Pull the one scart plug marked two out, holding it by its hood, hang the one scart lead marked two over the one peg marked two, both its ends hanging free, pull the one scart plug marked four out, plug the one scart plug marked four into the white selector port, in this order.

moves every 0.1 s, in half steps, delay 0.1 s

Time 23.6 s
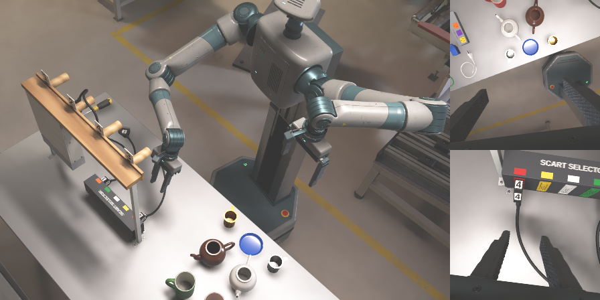C553 R473911491481596480428500569052e470843588 L590793449500600500443500582128e673735465

R454564419
R447552434
R459534459
hold
R490502498
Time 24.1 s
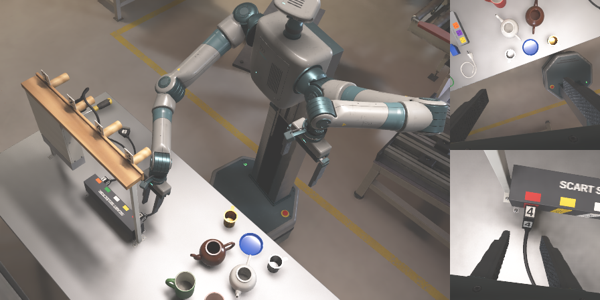C553 R465922477483597482427500568052e480843574 L590793449500600500443500582128e673735465

hold
hold
hold
hold
hold
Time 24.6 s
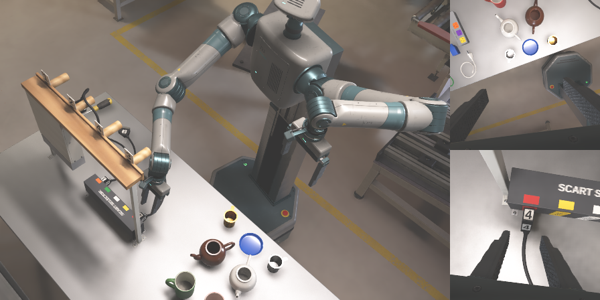C553 R464922477482597481427500568052e480843574 L590793450500600500443500582128e673735465

hold
hold
hold
hold
hold
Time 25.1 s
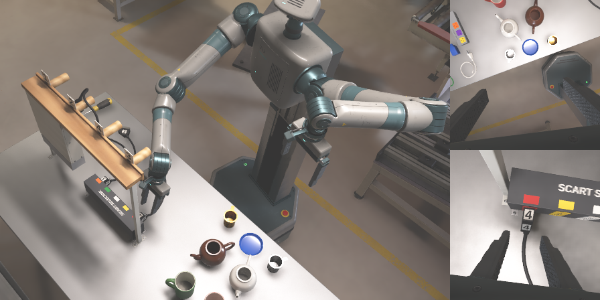C553 R464922477482597481427500568052e480843574 L590793450500600500443500582128e673735465

hold
R501498503
hold
hold
hold
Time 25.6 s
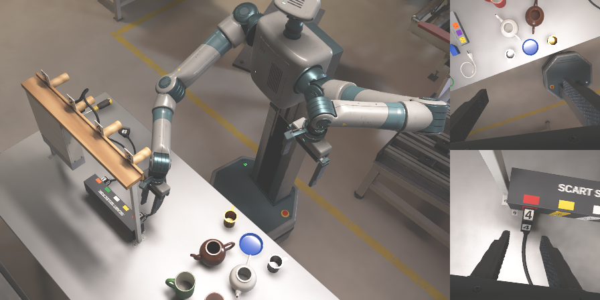C553 R464922477482597481427500568052e480843574 L590793450500600500443500582128e673735465

hold
hold
hold
hold
hold
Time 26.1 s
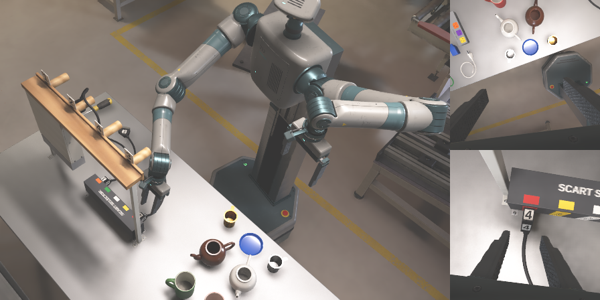C553 R464922477482597481427500568052e480843574 L590793450500600500443500582128e673735465

hold
hold
hold
hold
hold
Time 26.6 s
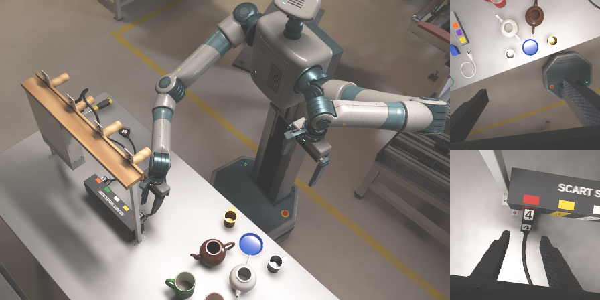C553 R464922477482597481427500568052e480843574 L590793450500600500443500582128e673735465

hold
hold
hold
hold
hold
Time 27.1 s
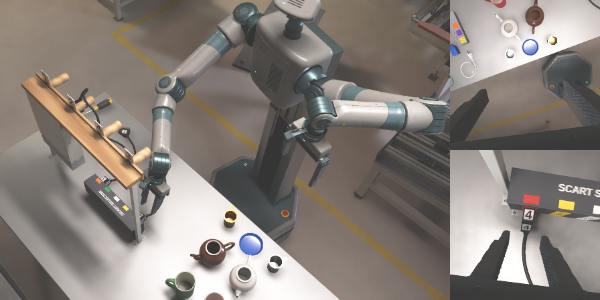C553 R464922477482597481427500568052e480843574 L590793450500600500443500582128e673735465

hold
hold
hold
hold
R499500502
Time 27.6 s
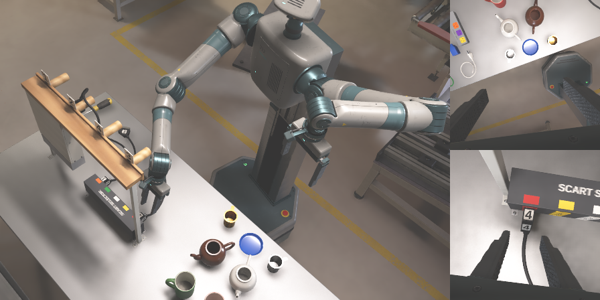C553 R464922477482597481427500568052e480843574 L590793450500600500443500582128e673735465

R492514494
R483530484500500500494
R478542477
R478546477500502500494
R482544483
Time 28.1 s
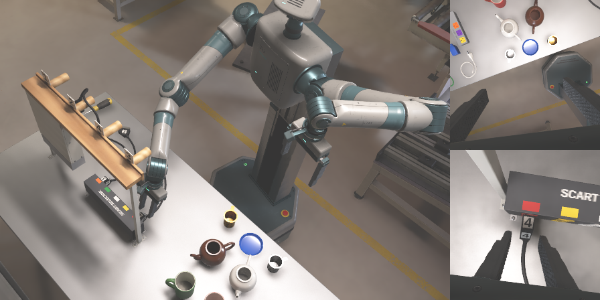C553 R461929473483597482427500569040e486844568 L590793450500600500443500582128e673735465

R487540490497500501500
R493526497
hold
R500500504499500502500
R500498504499500502460
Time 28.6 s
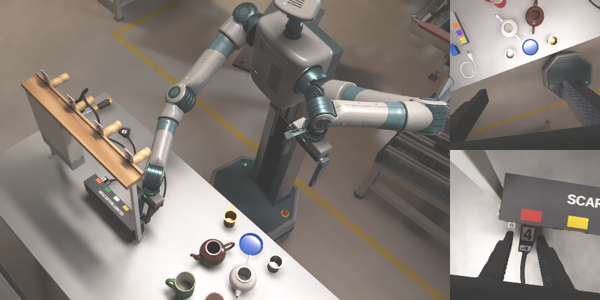C553 R459934471483597481427501569040e491845564 L590793450500600500443500582128e673735465

hold
hold
hold
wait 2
R508496510
R518496519
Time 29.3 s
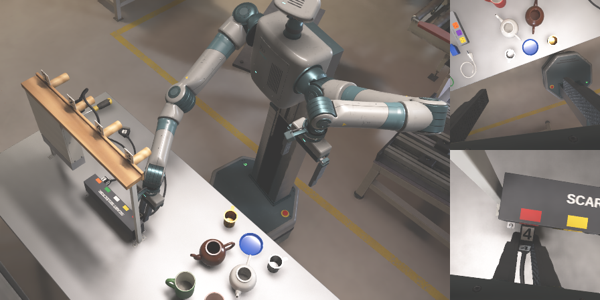C553 R459935471482596481427500569019e491845564 L590793449500600500443500582128e673735465

R524496529
R532496535
R535496538e482508525
R527494537
R494490532501500498500
